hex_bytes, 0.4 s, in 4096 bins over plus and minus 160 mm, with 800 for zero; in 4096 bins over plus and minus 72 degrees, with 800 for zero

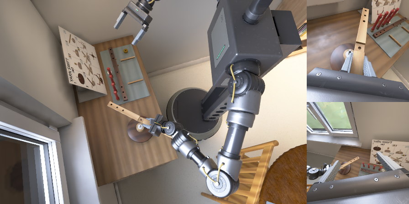R -107 624 567, -60 57 -56, -69 0 73, 110. L -17 1017 276, -66 67 34, 45 0 89, 30. Base. Camera 1142, 2 93 37, 100 -2 0

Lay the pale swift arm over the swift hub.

8008008008008008000007DA6DB7CF800800800FE9800800800
